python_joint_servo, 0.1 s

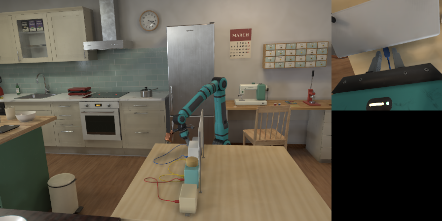R joints 23 0 119 17 74 45, 544 -142 48, -8 33 -94, 97 25 1, 30. Base. Camera 2348 537 776, -88 -43 -22, -43 90 -4
arm.servo_j([0.408, -0.005, 2.079, 0.289, 1.294, 0.793])
arm.gripper.move(0.030)
base.move(0.000, 0.000, 0.000)

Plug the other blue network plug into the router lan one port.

arm.servo_j([0.413, -0.008, 2.064, 0.286, 1.311, 0.793])
base.move(0.000, 0.000, 0.001)
